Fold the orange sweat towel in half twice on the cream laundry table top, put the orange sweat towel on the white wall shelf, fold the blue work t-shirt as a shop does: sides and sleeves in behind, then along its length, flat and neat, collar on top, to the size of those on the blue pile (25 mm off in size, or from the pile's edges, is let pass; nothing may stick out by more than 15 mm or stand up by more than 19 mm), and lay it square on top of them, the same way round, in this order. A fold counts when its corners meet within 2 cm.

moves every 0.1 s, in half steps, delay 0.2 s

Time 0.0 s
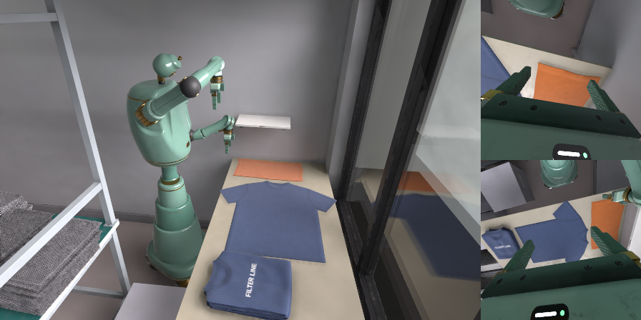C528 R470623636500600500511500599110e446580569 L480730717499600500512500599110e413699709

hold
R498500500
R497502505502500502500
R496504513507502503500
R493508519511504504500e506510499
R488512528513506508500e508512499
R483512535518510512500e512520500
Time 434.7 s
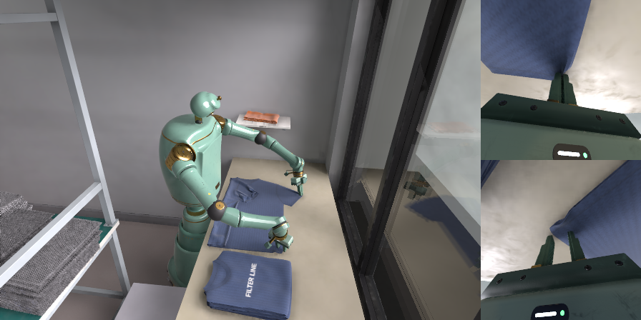C528 R555772516514595528419495558027e478698499 L601772634517595475574504568003e535690682

hold
hold
R502498500
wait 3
R500502500
R500504500
R500506500
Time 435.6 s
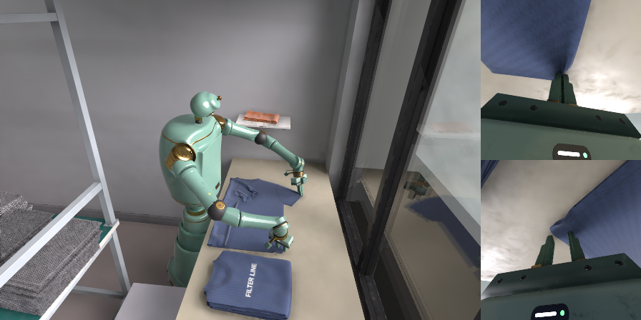C528 R555771516514595528419495558027e478698500 L601772634517595475574504568003e535690682

R500508500
R498508500500500500497
R498506500500500500509
hold
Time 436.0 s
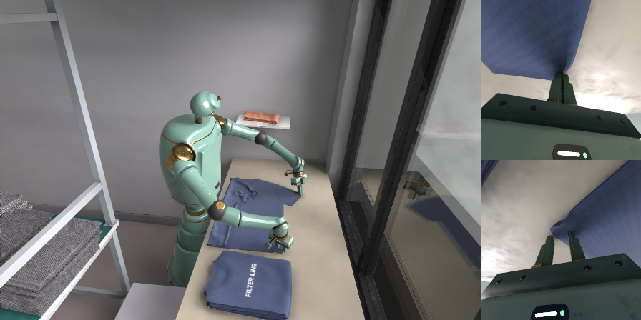C528 R555772516514595528419495558027e479698500 L601772634517595475574504568003e535690682

hold
hold
hold
R500506500498500500496
hold
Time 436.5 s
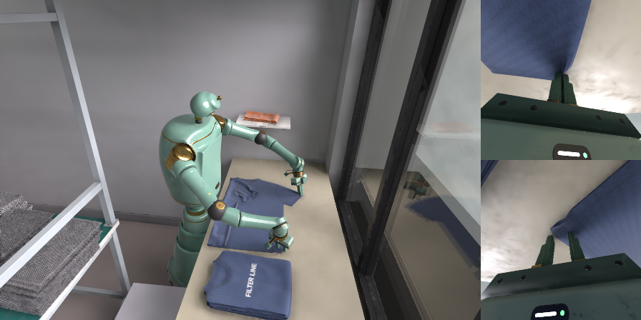C528 R555772516515595528419495558025e478698500 L601772634517595475574504568003e535690682

R498508500500500500495
R498506500
R498506500498498500497
hold
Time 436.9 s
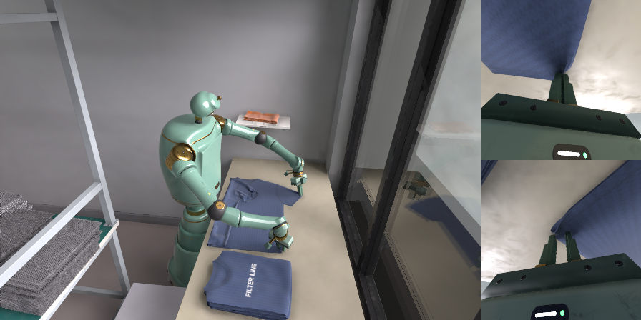C528 R555772516514595528419495558018e478698500 L601772634517595475574504568003e535690682

R498506500500500500495
hold
R496508501500500500497
hold
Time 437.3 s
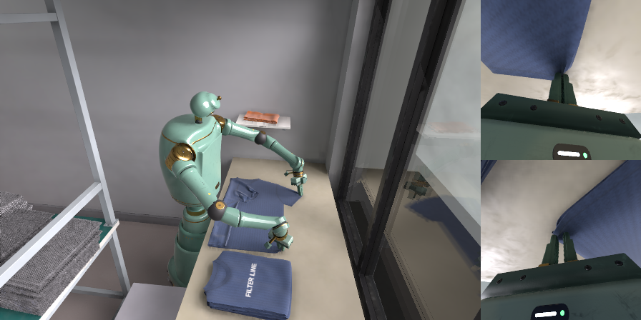C528 R555772516514595528419495558011e478698500 L601772634517595475574504568003e535690682

R496506501498500500497
hold
hold
R496506501
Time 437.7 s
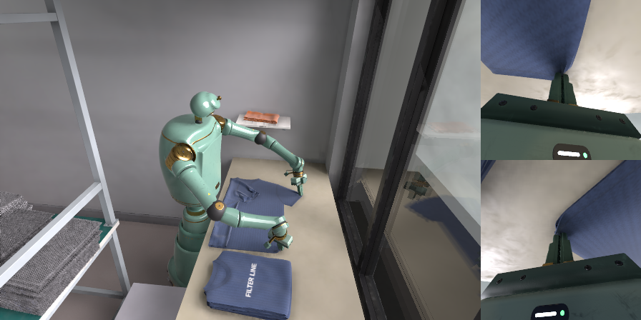C528 R555772517515595527419496558002e478698499 L601772634517595475574504568003e535690682

R496508503
hold
R496506501500500502500
hold
hold
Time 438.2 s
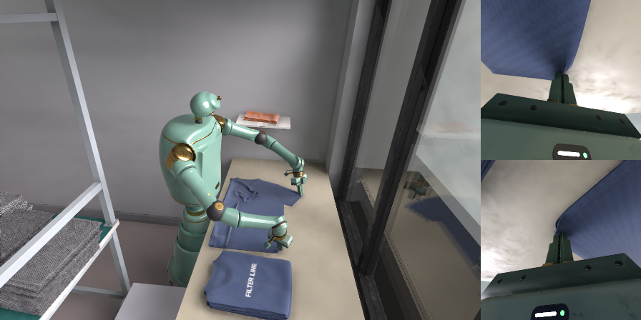C528 R554772517515595528419496558002e477698499 L601772634517595475574504568003e535690682

R498508500
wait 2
R496502501 L496498499502502502500
R494498501498498498500 L494490501504502501500
R492488501495498497500 L494476501506502499500
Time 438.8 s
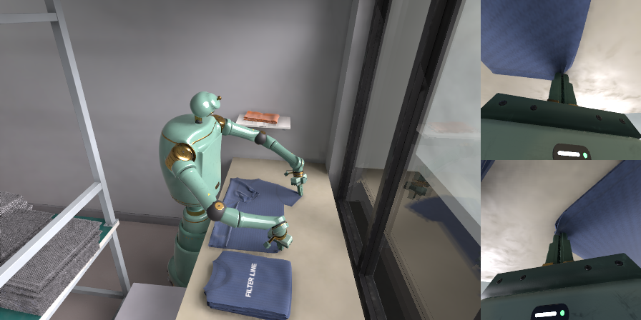C528 R554772517514595528419495558002e477698499 L601771634517596475574504567003e535690682

R488478502493498497500 L490464503508504499500
R486472502493496497500 L486456504507508503500
R484470502493496497500 L482454505505510507500
R482466503495496497500 L482450505504510512500
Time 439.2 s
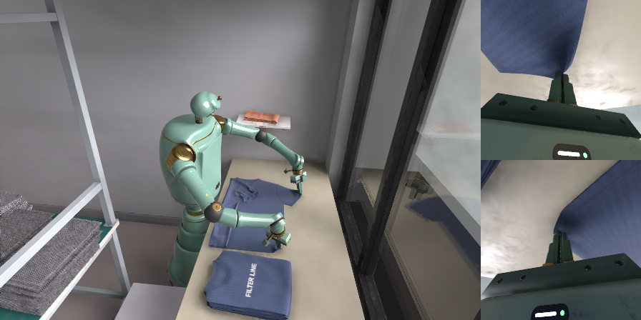C528 R552768517516596524417500556002e474696495 L599765634516597480576501565003e536686686

R478464503495496495500 L480450503502512514500
R476466503493496495500 L478450503500512516500
R474468504493496497500 L476450503500512516500
R474472504495496497500 L474454504502512516500
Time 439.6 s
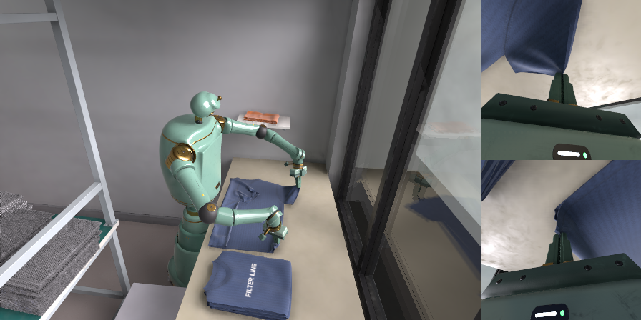C528 R548760518519596520416506554002e469693489 L595754635505598481581507559003e537680689

R474476504495496497500 L472456504502512516500
R474480504493496495500 L470456504505514518500
R474480504493496495500 L468456505507516517500
R472484504493496495500 L464460505507516517500
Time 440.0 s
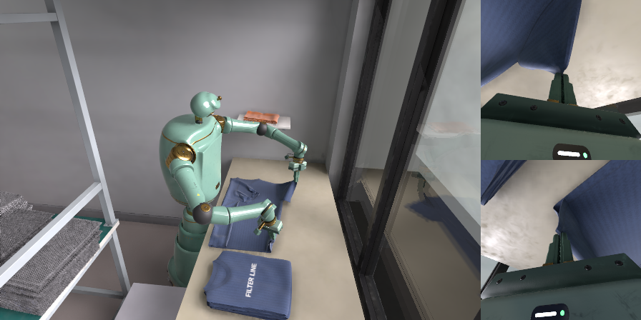C528 R542755519522596516415511551002e463690484 L589744636492598483585515551003e537676690

R470484504493496493500 L461462508507516517500
R468486505493496493500 L459460508509518517500
R468488505493496493500 L456462506509516517500e504470499
R473492506493496495500 L458466506506514515500
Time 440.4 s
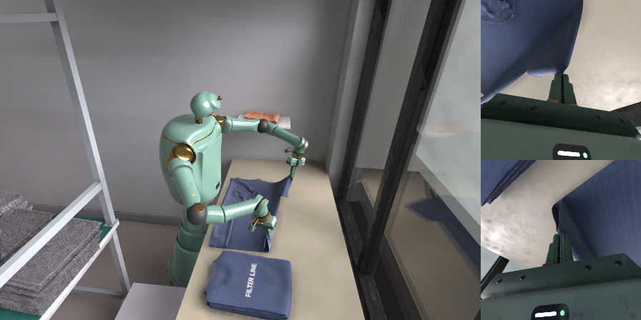C528 R536751520527596512414518548002e458688481 L581736638479597490588523542003e538671690

R477494505493496497500 L463472507506512515500
R480496503495498497500 L473480506504510512500
R486498502497498496500 L480486503503508508500
R492498501 L488492500
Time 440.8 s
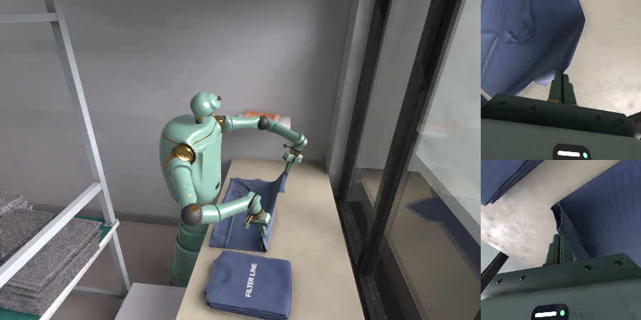C528 R531750521530595508414523545002e453688479 L574730639470595497589530535003e538667690

L496496499500502502500
hold
hold
L498500500
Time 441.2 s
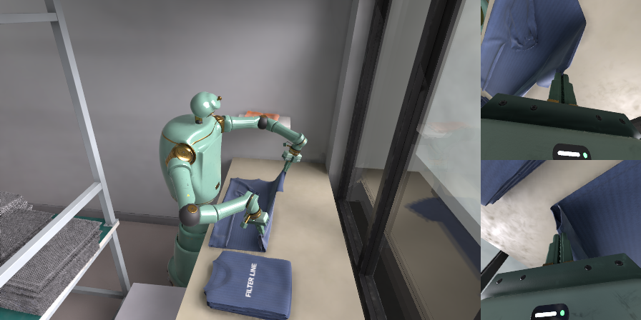C528 R530750521530595508414524545002e452688478 L573729639468595498589531533003e538666690

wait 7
R500500500
R502500500
R504500499 B498500500
R506498499 B496499500
R508498499 B495499500
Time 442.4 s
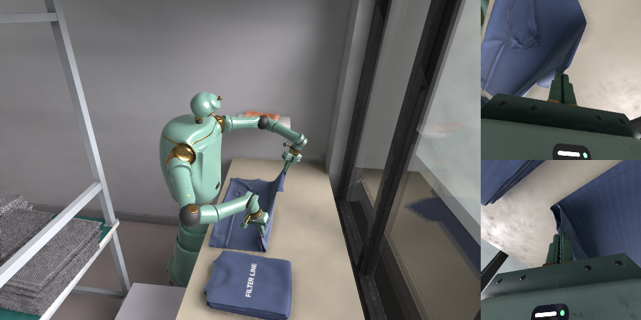C528 R531750521530595508414524544002e453688479 L573729639468595498589531533003e538666690

R510498499 L498498500 B495499500
R514498498 B493499500
R516498498 B492498500
R516498500 B491498500
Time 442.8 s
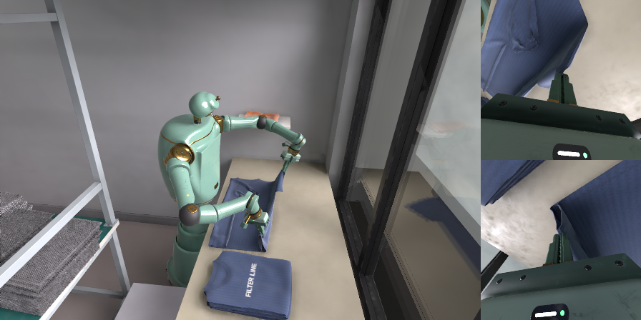C528 R531750521530595508414524545002e452688480 L570729639468595498589531533003e536666691

R520500497 B490498500
R522500497 B489498500
R524498499 B488498500
R524498497 B487498500
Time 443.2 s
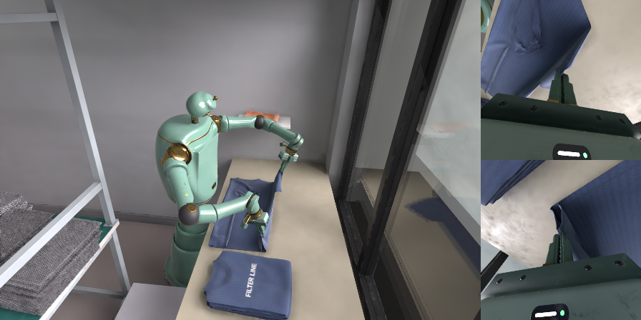C528 R531750520530595508414524545002e451689482 L566729640468595498589531533003e531666691

R526498496 B487497501
R528498496 B486497501
R530498498 B485497500
R530498498 B485497500
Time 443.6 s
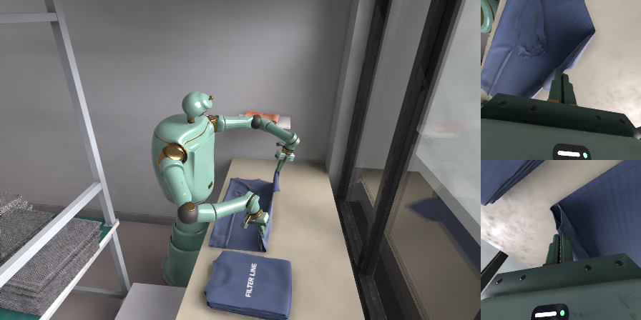C528 R531750520530595508414524544002e450689485 L560729641468595498589531533003e525666692

R532498497 B484497500
R534498495 B484497500
R534498495 B484497500
R534498495 B483497500
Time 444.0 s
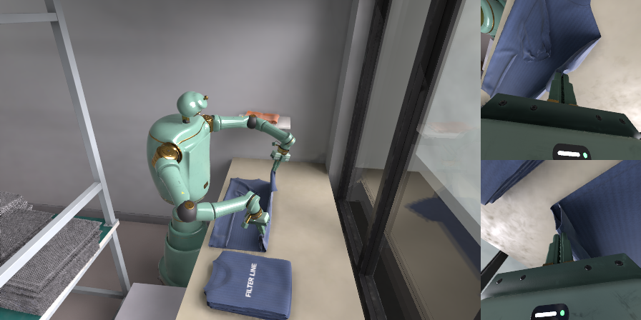C528 R531750521530595508413524544002e448690489 L554729641468595498589531533003e518666693

R532498497 B483497500
R532498497 B483497500
R534498497 B483497500
R534498495 B484497501
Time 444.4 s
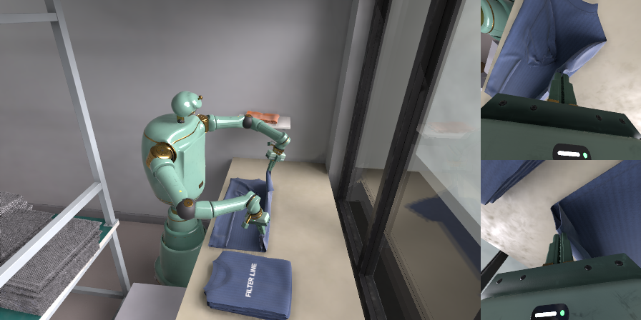C528 R531750521530595508414524544002e446690494 L546729642468595498589531533003e511666693

R532498495 B484497501
R532500497 B484497500
R530498498 B485497500
R530498498 B485497500
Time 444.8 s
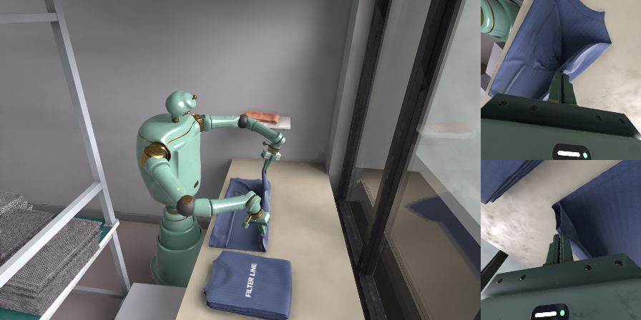C528 R532750521530595508413523544002e445690499 L538729643468595498589531534003e504666694

R530498498 B486497500
R526498496 B486498500
R524498497 B487498500
R522498499 B488498500
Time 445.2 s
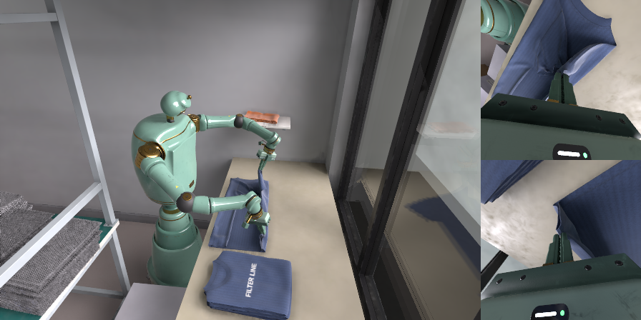C528 R532750521530595508413523544002e444689505 L532729644468595498589531534003e497666695

R524498497 B489498500
R522500497 B490498500
R518498499 B491498500
R516498500 B492498500
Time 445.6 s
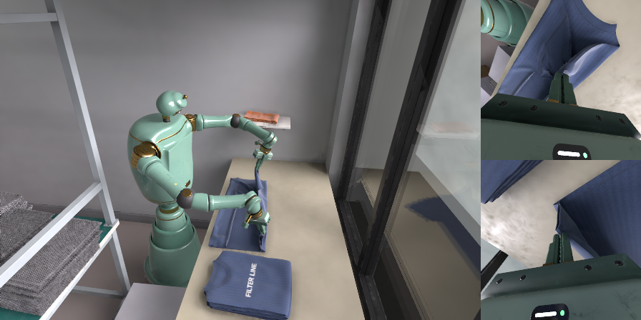C528 R532750521530595508413524544002e444688511 L527729645468595498589531534003e493666696

R514498498 B493498500
R510500499 B494499501
R508500497 B495499501
R506498499 B497499500
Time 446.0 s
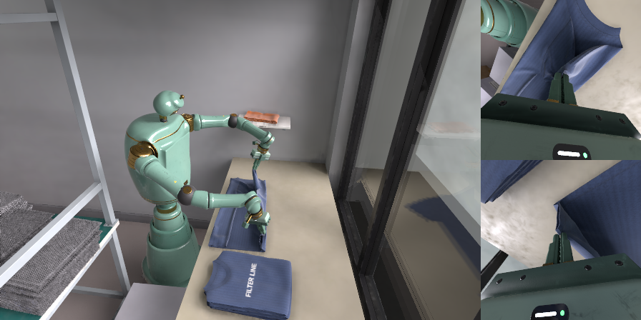C528 R532750521530595508413524544002e443687515 L524729645468595498589531534003e489666696

R504498499 B498500500
hold
hold
hold
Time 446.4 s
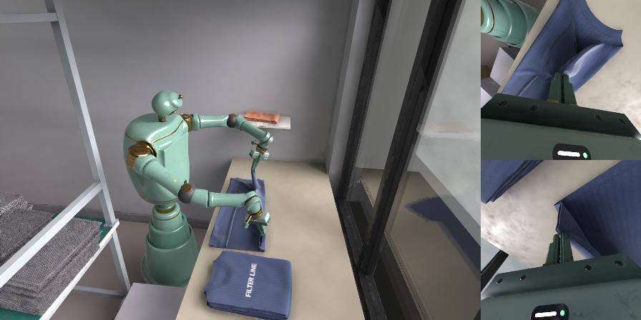C528 R532750521530595508413524544002e443687516 L523729645468595498589531534003e488666696

hold
hold
hold
hold
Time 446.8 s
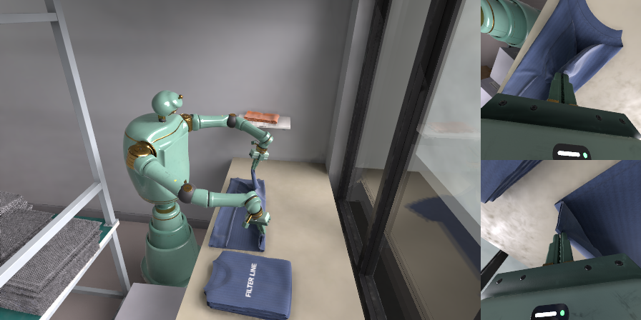C528 R532750521530595508413524544002e443687516 L523729645468595498589531534003e488666696

hold
hold
hold
hold
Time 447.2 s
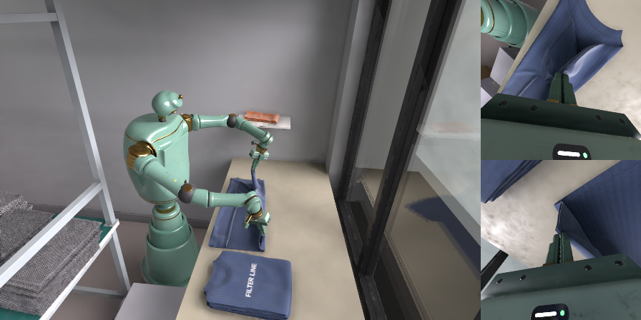C528 R532750521530595508413524544002e443687516 L523729645468595498589531534003e488666696

hold
hold
hold
hold
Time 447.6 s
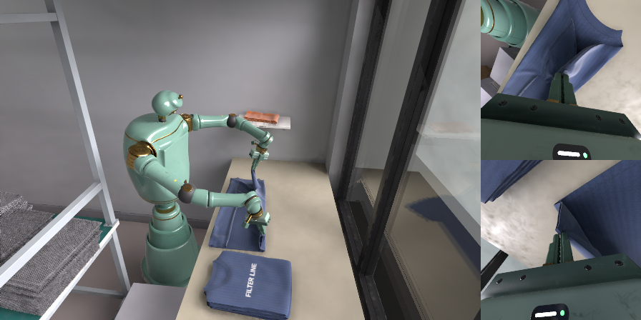C528 R532750521530595508413524544002e443687516 L523729645468595498589531534003e488666696

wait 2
L506494499501502496500
L512490498503502492500
L522484499504504485500
L530480498505506481500
L538478497509508477500
L542478498510508472500
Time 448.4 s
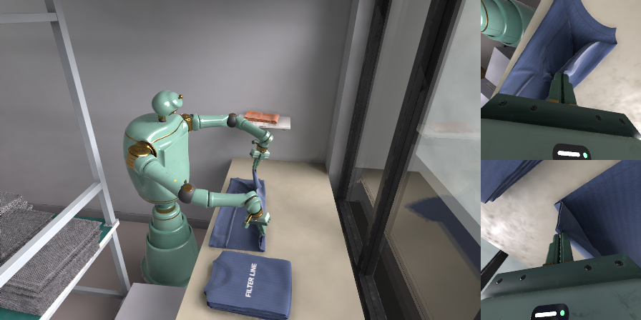C528 R532750521530595508413524544002e443687516 L527727645475597500592523532003e489664695

L546482497508510471500
L548484495508510471500
L550486495508508471500
L552488496508508471500
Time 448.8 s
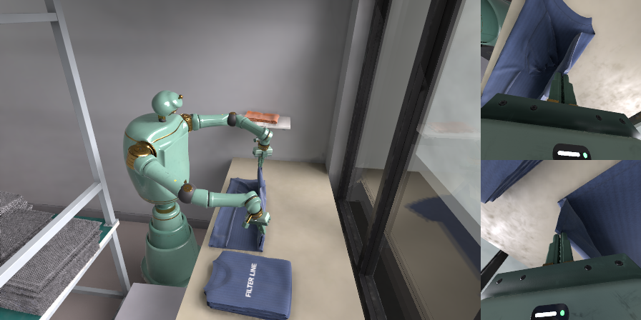C528 R532750521530595508413524544002e443687516 L536723644495600508596503527003e489662693

L550496497506508471500
L550506497506508471500
L548524499506508471500
L548538499506508469500
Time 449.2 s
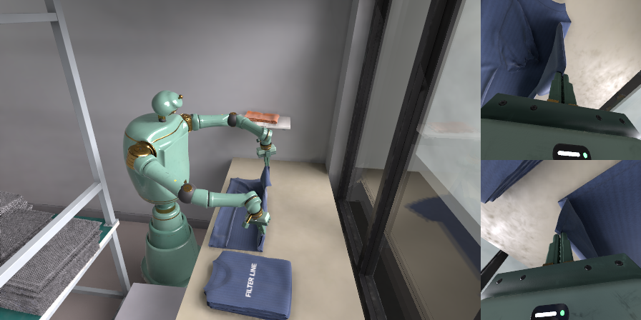C528 R532750521530595508413524544002e443687516 L547721643517598512596481521003e490663690

L548546499506508469500
L546546499504508471500
L544546498504506475500
L542544498502504475500
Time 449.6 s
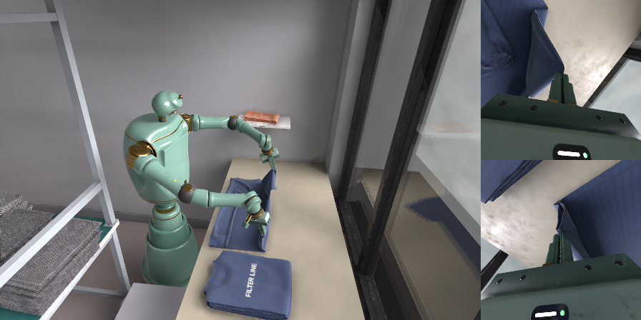C528 R532750521530595508413524544002e443687516 L558730642538591515591460514003e490670689

L538540498503504477500
L532534497501504482500
L524526499502502488500
L516518500501502490500
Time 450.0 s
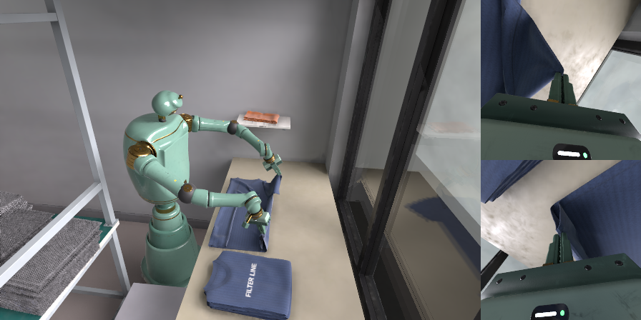C528 R532750521530595508413524544002e443687516 L567739642552584515584446510003e490676685

L506510501
hold
hold
hold
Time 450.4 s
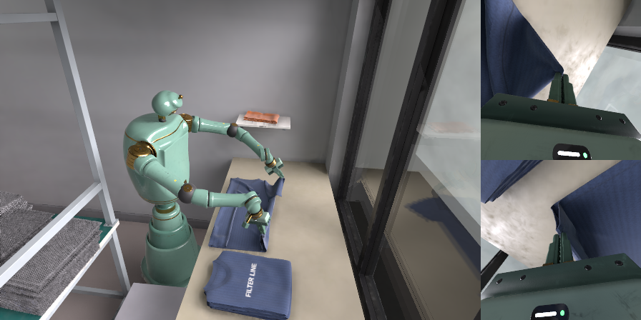C528 R532750521530595508413524544002e443687516 L570742641557581515580441509003e490678684

hold
hold
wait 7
R498498500 L492498501504502499500
R496498501498500498500 L482496503506502501500
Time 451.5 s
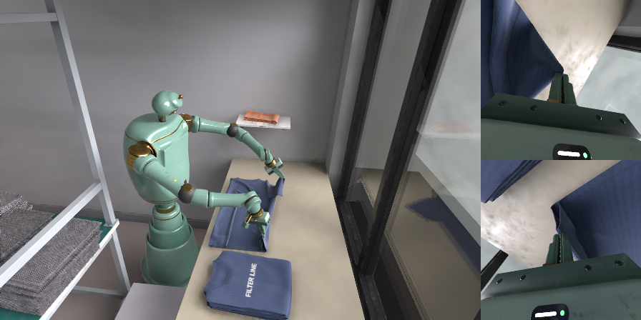C528 R532750521530595508413524544002e443687516 L570742642557581515581441509003e490678684

R494500501497498496500 L471494506507504503500e500488516
R494500499497498494500 L463494507509506507500
R492500501495498495500 L455496509511508508500
R490502501493498495500 L449498507513508506500
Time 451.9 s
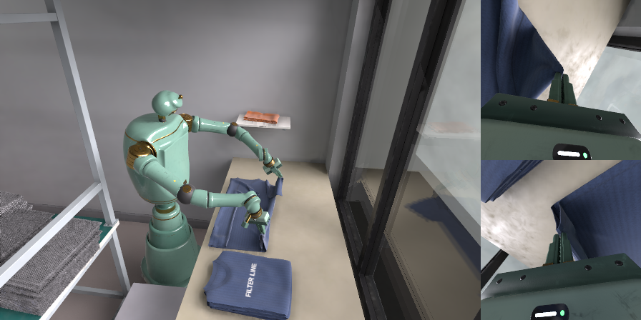C528 R531750521532595507413526543002e442688514 L566741642556581517582442504003e490676687

R488504502495496493500 L447500510513508506500
R486504500495496493500 L447502510511506506500
R486506500493496493500 L447504510511504504500
R486506502493496493500 L445506510513506504500
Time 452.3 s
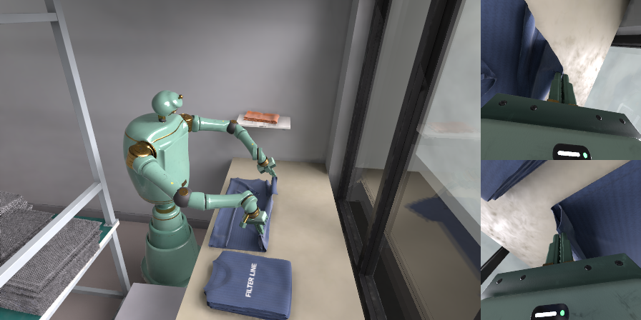C528 R529751521536593504414532540002e437690509 L555741644554582521584446494003e488675693

R484508504495498493500 L447508510513506504500
R484508502495498493500 L449508507510506503500
R484510500493496491500 L449510507508506499500
R482512501493494491500 L451514507506508497500e494500517
